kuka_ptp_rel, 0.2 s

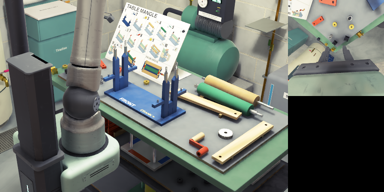R joints -26 19 24 105 5 43 87, 375 417 196, 3 32 -95, -66 -70 -26, 43. Torso joints 527. Base. Camera -645 -963 904, 62 61 -50, 71 -70 2

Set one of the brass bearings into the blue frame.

PTP_REL {A1 -3.69, A2 3.65, A3 -0.63, A4 2.34, A5 4.82, A6 -10.87, A7 10.52}
